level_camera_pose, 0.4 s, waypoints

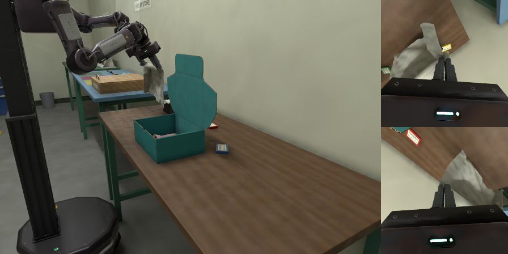R -166 145 1371, 47 85 25, -87 38 33, 2. L -284 145 1588, 47 85 25, 18 -37 91, 3. Base. Camera 446, 0 33 94, 100 0 0
R459536593547585525413538533002 L429536647547585525518463591003 B500500500

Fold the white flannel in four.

R459536592545585525412537531001 L428537647546585526523461589005
